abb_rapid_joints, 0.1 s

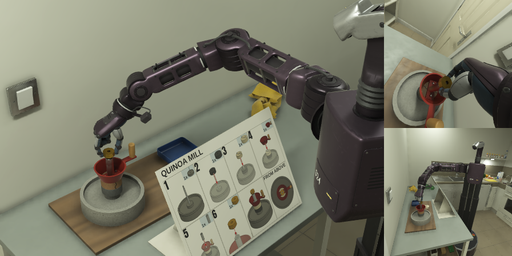R joints 92 71 -115 74 104 -32 -12, 537 -439 199, 0 -1 -100, 99 16 -1, 14, tips 14 21 104, 12 60 105, 6 37 53, -8 35 48, -18 34 43. Torso joints 827. Base. Camera 577 884 1175, -16 -81 -57, -98 19 1
MoveAbsJ [92.4,70.6,-114.7,74.4,104.2,-32.3,-11.7], vmax, fine, tool0;
g_MoveTo 14.3;
Set_thumb [13.5,21.4,104.0];
Set_index [12.2,59.5,105.2];
Set_middle [5.6,36.9,53.3];
Set_ring [-8.3,35.0,47.7];
Set_little [-18.1,34.1,43.1];
Set_torso [826.9];
Set_base [0.0,0.0,0.0];

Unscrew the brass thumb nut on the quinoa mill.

MoveAbsJ [78.9,67.0,-94.9,59.8,123.4,-48.5,-53.5], vmax, fine, tool0;
g_MoveTo 0.3;
Set_thumb [13.4,39.8,97.9];
Set_index [15.6,38.0,98.2];
Set_middle [5.6,37.3,52.9];
Set_little [-17.6,33.6,43.4];
Set_base [-0.1,-0.2,0.0];
